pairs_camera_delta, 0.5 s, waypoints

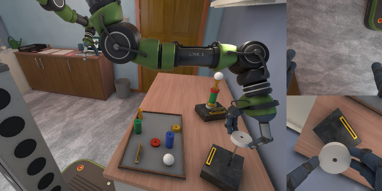R 308 127 449, 2 86 51, -33 -47 82, 48, tips 0 -33 145, 12 32 147, -12 32 147. L -420 -313 1177, 2 87 50, -44 46 -77, 126, tips 0 75 145, 12 -74 147, -12 -74 147. Base. Camera 535, -2 -86 -50

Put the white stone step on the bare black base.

R: position x=+0 y=+57 z=+33 rotation rx=+1.8 ry=+2.8 rz=-4.9 grip=-15 thumb thumb_x=+0 thumb_y=+9 thumb_z=-2 index index_x=+0 index_y=-8 index_z=-1 middle middle_x=+0 middle_y=-6 middle_z=-1 | L: position x=+0 y=+0 z=+0 rotation rx=+0.0 ry=+0.0 rz=-0.1 | base forward=+0 left=+0 turn_left=+0.0
